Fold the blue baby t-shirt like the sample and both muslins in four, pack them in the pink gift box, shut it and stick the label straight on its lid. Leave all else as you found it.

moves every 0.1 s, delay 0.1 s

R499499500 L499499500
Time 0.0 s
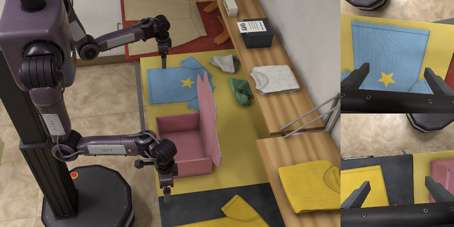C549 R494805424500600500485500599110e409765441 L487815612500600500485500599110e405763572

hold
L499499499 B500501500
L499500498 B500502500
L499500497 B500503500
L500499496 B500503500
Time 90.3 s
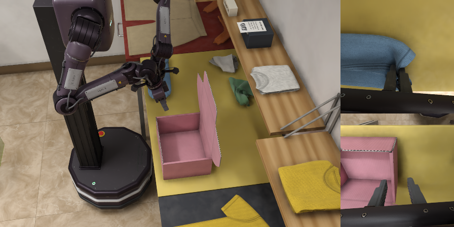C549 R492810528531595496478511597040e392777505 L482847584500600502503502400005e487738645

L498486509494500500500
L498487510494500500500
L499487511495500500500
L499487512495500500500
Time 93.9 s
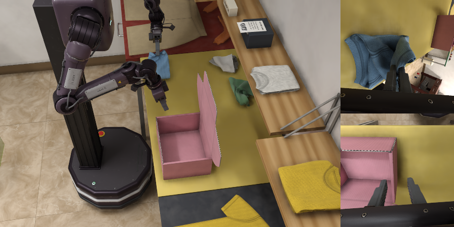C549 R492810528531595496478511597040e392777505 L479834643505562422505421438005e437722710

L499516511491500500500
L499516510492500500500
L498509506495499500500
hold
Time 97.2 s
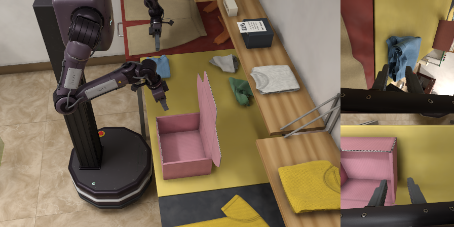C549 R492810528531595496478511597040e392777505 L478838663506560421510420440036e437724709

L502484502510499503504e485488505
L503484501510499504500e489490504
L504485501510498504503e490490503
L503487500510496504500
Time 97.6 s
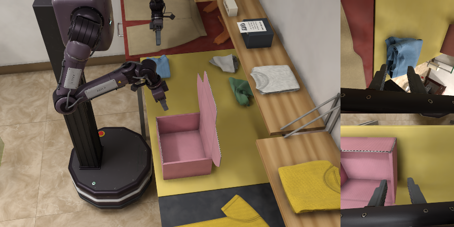C549 R492810528531595496478511597040e392777505 L480831664504572431516431429043e430718712

L503489499509493504503
L503489498508492505500
L503490497508492505503
L504490496509492505500
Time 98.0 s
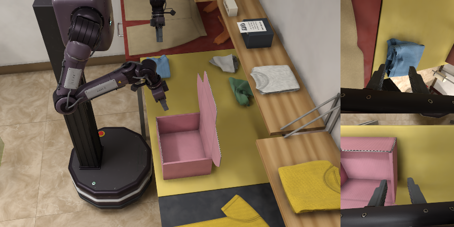C549 R492810528531595496478511597040e392777505 L481826664505581442528443423049e425715713

L503490495509492505500
L504490495509492505500
L504491494509492505506
L504492493508492505500
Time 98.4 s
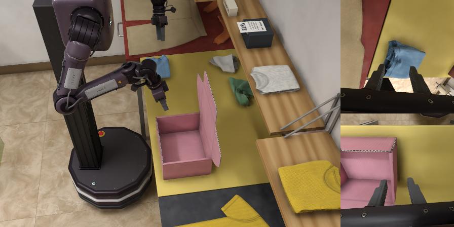C549 R492810528531595496478511597040e392777505 L484822662505589454542456420055e423714713

L504492492508492505500
L505492492509492504500
L505492491509492504505
L505493490509492505500
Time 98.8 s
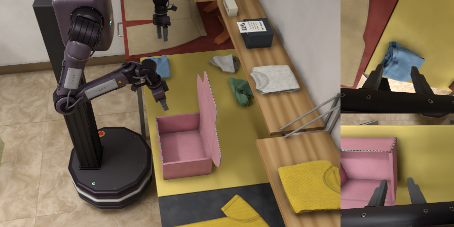C549 R492810528531595496478511597040e392777505 L486819659504594467554470422060e427714713

L505494490508493505500
L502496493505496503500
hold
hold
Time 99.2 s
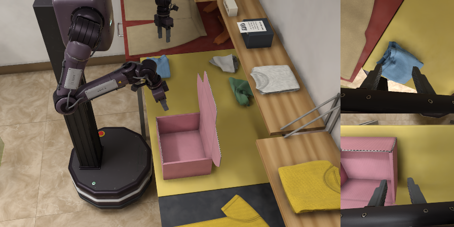C549 R492810528531595496478511597040e392777505 L488817656501597476562481424060e434714711

L499499500
hold
hold
B500503505
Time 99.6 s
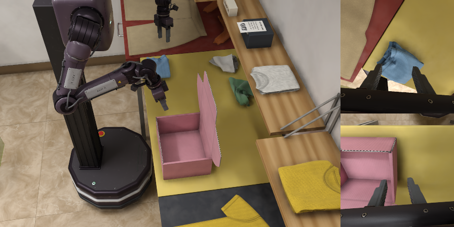C549 R492810528531595496478511597040e392777505 L488817656501597476562480424060e434714711

B499513519
B497525537
B496533548
B497534549
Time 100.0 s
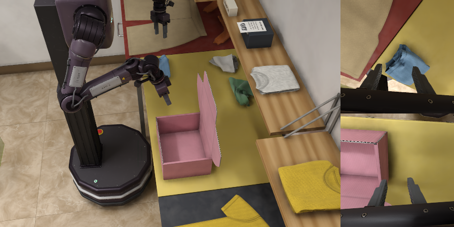C549 R495810541531595499471510595040e396777510 L481817668503597477568481429060e426714718

B498527539
B498514521
hold
hold
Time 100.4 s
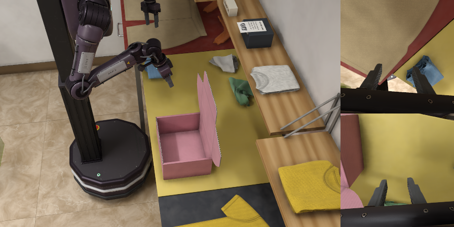C549 R497809563531595501462512592040e402777521 L470818689505597475574480436060e408714732

hold
hold
hold
hold
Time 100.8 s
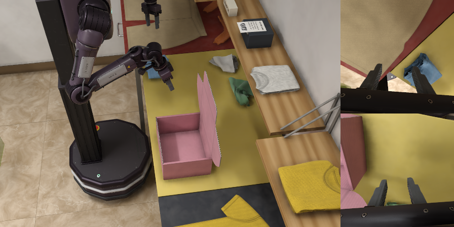C549 R497810560531595502462511592040e402777521 L471817685505597477574481435060e409714731

hold
hold
hold
hold
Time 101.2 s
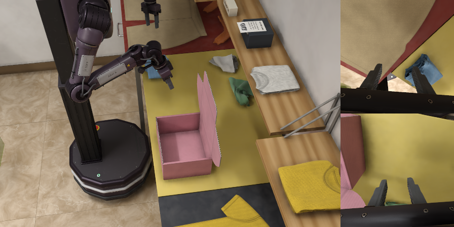C549 R497810561531595501462511592040e402777521 L471817686505597476574480436060e409714731

R499503500e502504499 L499503500e501503500
R499510500e502511500 L499510500e501511500
R499518499e501518501 L499518500e501518500
R499523499e499521502 L499523499e502521500
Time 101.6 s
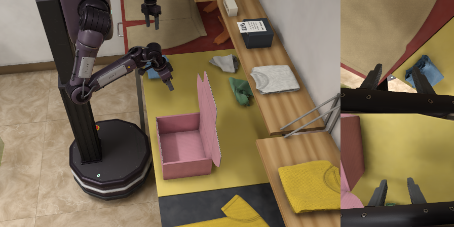C549 R497813561531595502462511592040e402779521 L471820686505597476574480436060e409716731

R499525499e499522503 L500524498e503522500
R500523498e500522502 L499522498e502522500
R500517499e503521499 L499516499e499520500
R499508499e504516497 L499508500e498514500
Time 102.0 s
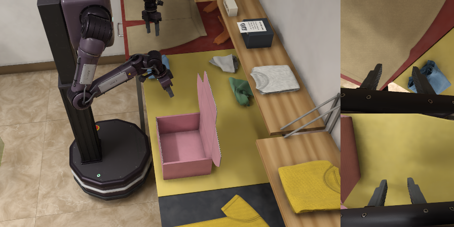C549 R497823561531595501462511592040e402788521 L471831686505597476574480436060e410726731

Re503507499
hold
hold
L499500499
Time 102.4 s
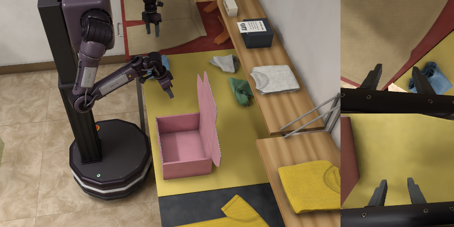C549 R497824561531595502462511592040e402792520 L471832686505597476574480436060e409729731

hold
R504500503 L504499495499495500500
R509501508500499499503 L511497490499488501497
R513501510500499498500 L516496488499484501500
R514501511500499498500 L517496487498484501500
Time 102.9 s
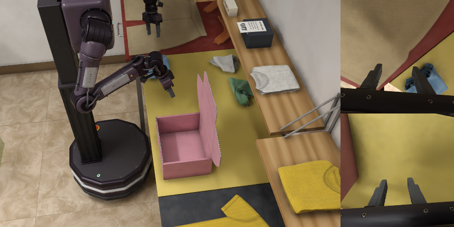C549 R499825563531595502462511592040e405793520 L473832685507597476579480443060e411729731

R513500511501499498500 L516497487498484501500
R512500511 L515497488498484500500
R512501511500499499500 L515497488498484500500
R513501511500499498503 L515497489498484501500
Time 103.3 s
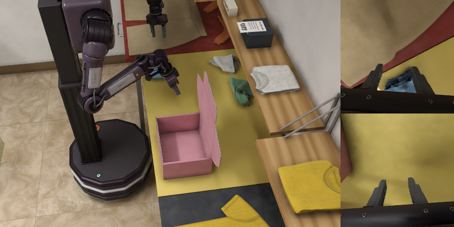C549 R505825568533594502461512591043e412795522 L481831679511596475591480464057e416730731

R513500510501499498500 L516497489499484501500
R513500511501499498500 L516497489499483501497
R513500511500499498500 L515497489498483501500
R513500510500499498500 L515497489498484500500
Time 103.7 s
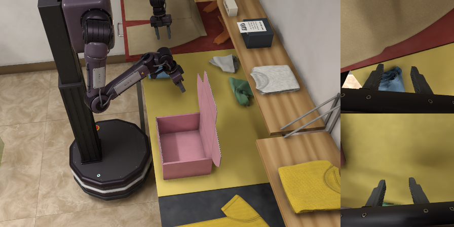C549 R511826573536593503460512591046e419797524 L488830675516596476598481489054e421732729

R512500510 L516497489498484500500
R512500511501499498503 L516498489498484501497
R513500511 L516498490499484501500e519500494
R513500510501499498504 L515498491499484501500
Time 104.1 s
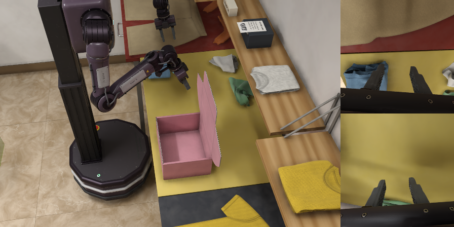C549 R517826578538592504459513590046e425798527 L495829671521595478597482514051e427733728

R512500510 L516498491498484501500
R512499510500499499505 L514499490498484501500
R513498510500499498500 L515499491498484500500
R512499510 L516499492497483499497
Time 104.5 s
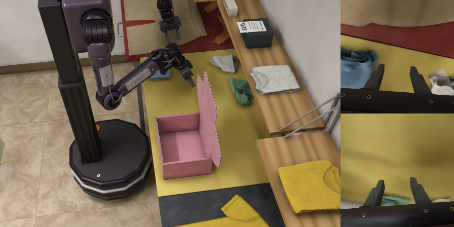C549 R523826583540592505458514590051e430798531 L502829667524595481591485538051e433734725

R512500510 L516499492497483499500
R512499510500500499500 L515499491497483499500
R512499510500500499503 L515499491497483499496
R512500509501500499500 L516499492497483499500
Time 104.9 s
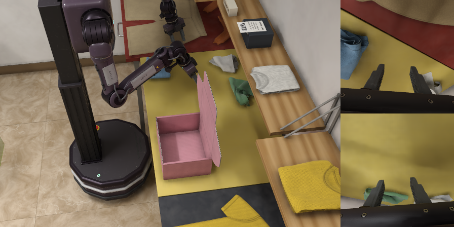C549 R529826588541591505458515590051e436798534 L510829664529594483578486561051e438737723

R512499509 L515499492496483500500
R512499510500500499500 L515499492496483500500
R512499510500500499500 L515499493497483499500
R512499509500500499503 L515499493497483499497e514503490
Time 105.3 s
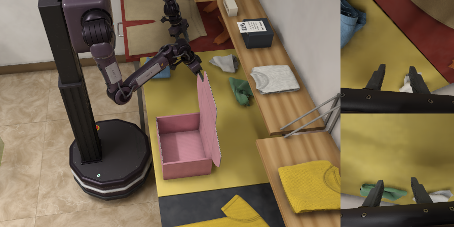C549 R535826592542591505458515590054e441798538 L517828660534593486559490580047e443739719

R512499509 L515499492497483499500
R512499509501500499500 L516499493497483499500
R512499509 L515499493497483499500
R512499509500500499500 L515499493497483499497
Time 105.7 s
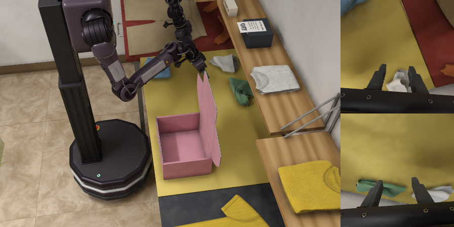C549 R541826597543590505458515590057e446797543 L524829657538592491536494593044e449741715

R512499509 L515499494496483500500
R512500509500500499503 L515499494496483500500
R511499510 L515499494497483499500
R511499509501500499500 L515499494497484499500e514504485
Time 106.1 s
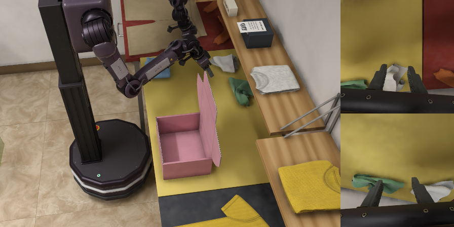C549 R546826601544590505459515590057e451796547 L531829655539592496511499599041e454744710

R508499506 L510499496498489499500e511501489
R503499502500500499500
L499498499500499500500
hold
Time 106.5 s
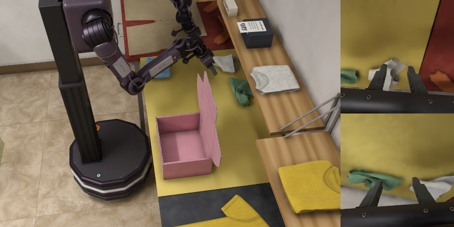C549 R550826604545589505459515590060e454795550 L536829654541591500494502600041e458745706

hold
R499499499
hold
hold
hold
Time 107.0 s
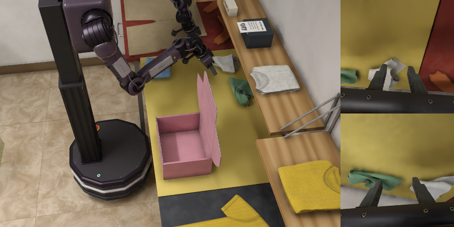C549 R550826604545589505459516590060e454795549 L536828654540591500494502600041e458745706

hold
hold
R499499498 L499499500
hold
L499498500
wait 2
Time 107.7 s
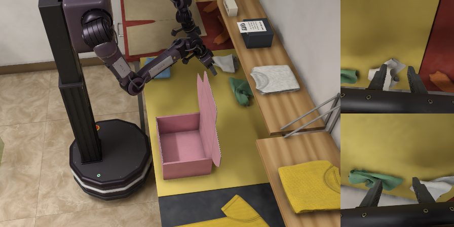C549 R550826604545589505459516590060e454795549 L536828654540591500494502600041e458745706

R493498496501497499500 L510503503500498500500
R487497493502494498500 L521506506500495500500
R485497492502493497500 L524507506500494500500
R485497492502493497497 L522507505499495501500
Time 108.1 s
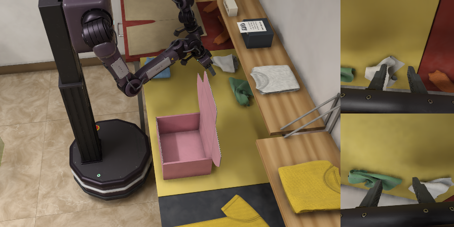C549 R547825602546588508455515588060e449796548 L541830655540592502490503600041e459746704

R485497492501493498500 L521507505499495501500
R485497493501494498500 L520507505500494500497
R485497494502494498500 L518507505500494500500
R485497493502493498500 L516507505500495500500
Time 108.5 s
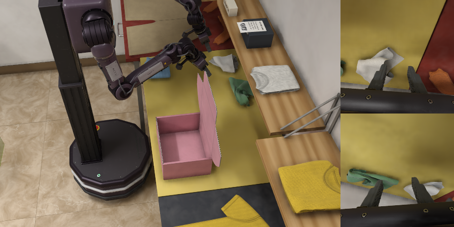C549 R541824599548586515447515583057e439799546 L551833658539592504482503598041e464748697

R485497493502493498500 L513508504499495500500
R485497493502493498500 L511508502499494500500
R485497493502493497500 L508508502500494500500
R487497494501494497497 L506508502500495500500
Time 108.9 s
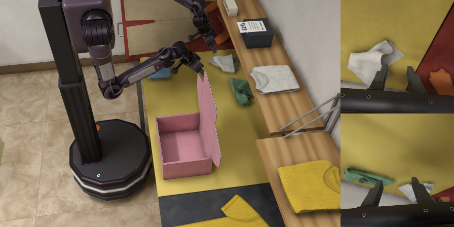C549 R535823596548584523438514578057e427800549 L557837660538592506474504596038e468750690

R491498496 L503504501
R496499498500499500500e500499500 L500500499500499500500
Re503499498 L499499500
R494499497501497499500e495499505 L500503500
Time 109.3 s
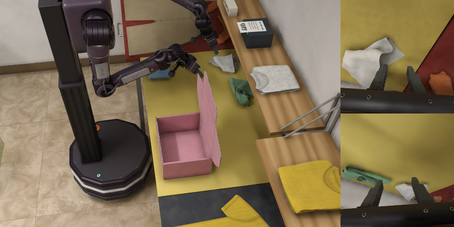C549 R531822595549583527434515574057e421800551 L559840660537593508469504595038e469751686

R489497495502495498500 L500507500
R490497496501496499500e490498509 L499505500
Re502500497
Re509502490 L499499499
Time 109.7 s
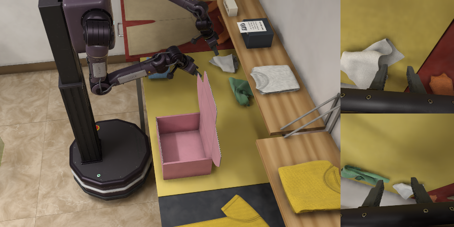C549 R528822593549582530431515571054e417799553 L560842661537593508469504595038e469751685

Re509502490
R495499497501498499500e501501499 L500502499
R488498495502495498500e490498512 L500506500
R489498496e493499509 L499505500
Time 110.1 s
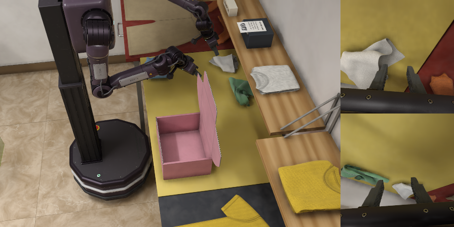C549 R528822593549581531430515570054e418800550 L560842660537593508469504595038e470752684

R495498498501498499500e505501496
R499500499500499500500e512502487
R500500499500500500497e514501484
R496499498501498500497e506501492 L500502500
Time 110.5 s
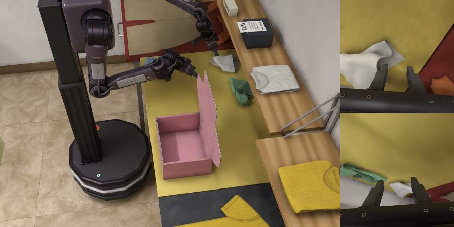C549 R525821592549580534428515567054e417800548 L560844660537593508469504595038e470752683

R489497496501495499500e496499508 L500506500
R485496494501494498500e489498518 L499509500
R485496494502493497500e490498521 L499510500
R485498494502493498500e495499514 L499510500
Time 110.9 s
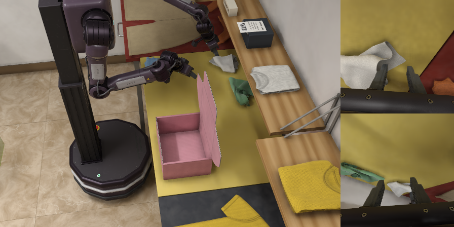C549 R522820590548579538424516563051e415799549 L561847660537593508469504595038e470753681

R485498493502493498500e500500500 L499510499
R489499494501495499500e502501494 L499507499
R494499497e504501496 L499503499
Re504501499
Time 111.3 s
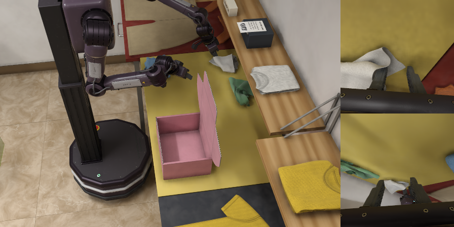C549 R516820587547576544419517556051e413799551 L561851660537593508469504595038e470755678

hold
hold
R500500500
R500500500
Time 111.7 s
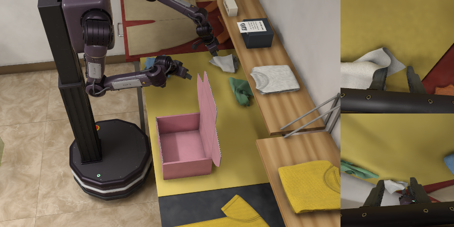C549 R516819587546577544419517556051e413799551 L561851660537593509469504595038e470755678

R500500500
R500500501
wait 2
L499501500499500500495
hold
L499501499
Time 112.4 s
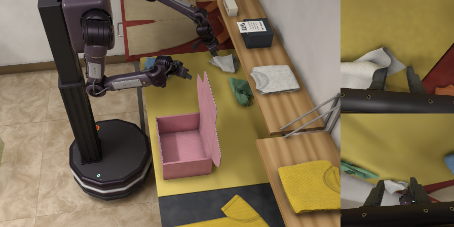C549 R516820588546577544419517556051e414799551 L561851660537593508469504595038e470755678

hold
L499501498500501499493
hold
L500501497499500500492
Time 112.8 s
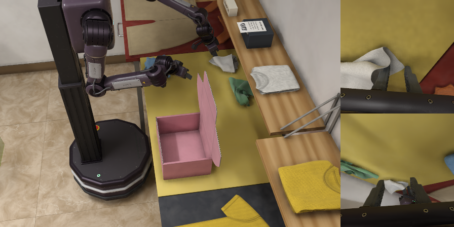C549 R516820588546577544419517556051e414799551 L561851661537592509469503595029e470755678

L500501496
L499501496500500500496
L499501496
L499502496500500500494
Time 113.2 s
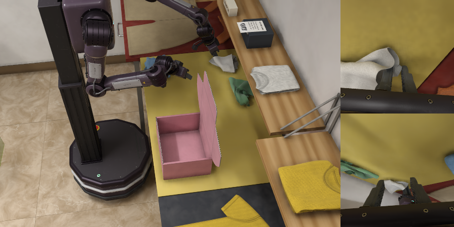C549 R516820588546577544419517556051e414799550 L561851659537592508469504595017e471755677

L500502496
L499501496
L499502495500500500497
L499502496500500500495
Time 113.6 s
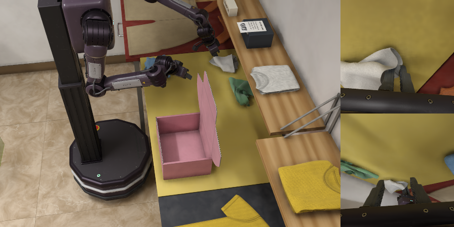C549 R516820588546577544419517556051e414799550 L562851657537592508469504595006e471756675

L499502498
L499502498
hold
L498502499
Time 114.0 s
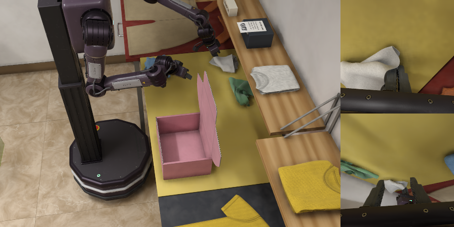C549 R516820588546577544419517556051e414799550 L563851656537592508469504595003e471756673

hold
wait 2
L494500497501501499500
L489498494501503498500
L487495494501503497500
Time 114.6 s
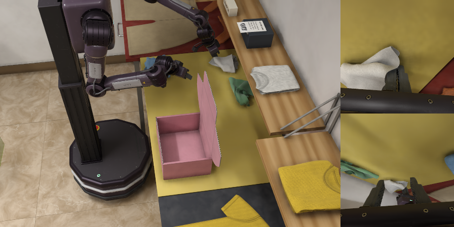C549 R516820588546577544419517556051e414799550 L561851655538592509470504595003e471756675

L487493495501502497500
L487491495502502497500
L487491494502503497500
L487491494502503497500
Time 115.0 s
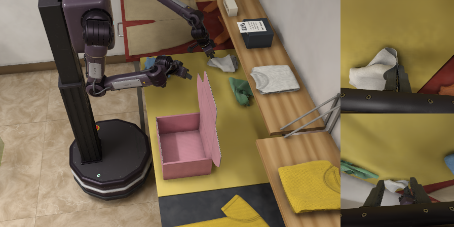C549 R516820588546577544419517556051e413799551 L556848653543590509474503597003e468756684

L487491495502503498500
L486490496502507498500
L485488496502510499500
L484487496502512499500
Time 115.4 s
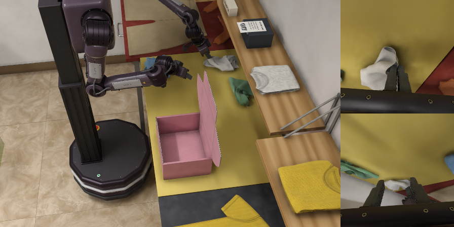C549 R516820588546577545419517556051e414799551 L551844651547588508482500598003e465755691

L484486495503512499500e496488515
L483485495503512500500
L482484495503513500500
L482484495503513500500
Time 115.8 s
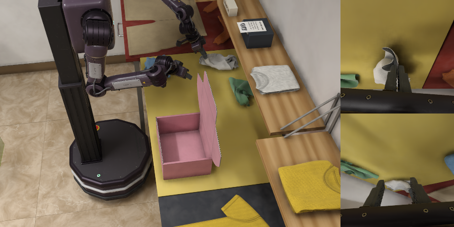C549 R516820588546577544419517556051e414799551 L544838649548587503501496600003e462750698

L483483495502512499500
L483482495502512499500
L483482496503512500500
L485481496503512500500
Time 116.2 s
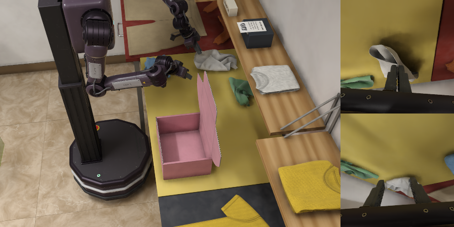C549 R516820588546577544419517556051e414799551 L536830647549587497520492598003e458746705

L485481497503512499500
L487480497503512499500e494487510
L488480497502513500500e495485509
L489479498501513500500
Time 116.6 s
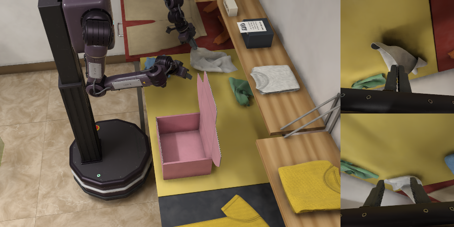C549 R516820588546577544419517556051e414799551 L530822645549587492537488592003e455741710

L489479498501512499500
L491478498501512499500
L491478498500513499500
L491477499500513499500
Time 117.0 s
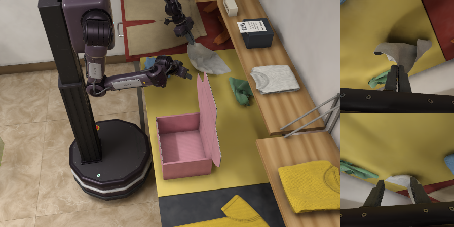C549 R516820588546577544419517556051e414799551 L526813645548586483554486583003e451735715

L491476499500512499500
L491476499500512500500
L492475499501512500500
L492474499501512499500e493487505
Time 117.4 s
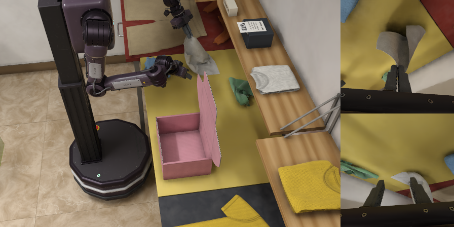C549 R516820588546577544419517556051e414799551 L522803645544586475569486571003e446731719

L492474499500513499500e492487505
L492473500500513499500e492488505
R499500499 L493472500500512499500
L494471500500512500500
